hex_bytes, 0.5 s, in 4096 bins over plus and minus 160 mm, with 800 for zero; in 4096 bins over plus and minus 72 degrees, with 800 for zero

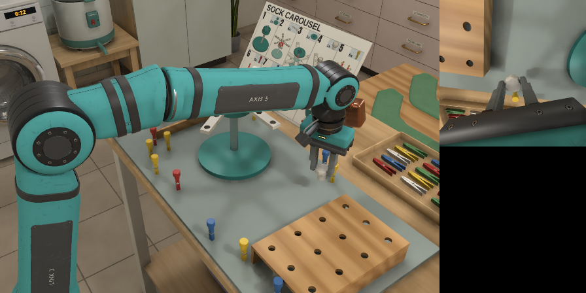R 222 703 831, 2 100 3, -83 0 56, 32. Camera 807, -2 61 79, 100 3 0

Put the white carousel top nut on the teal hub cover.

6A5A7945C7BC7E9368FEE
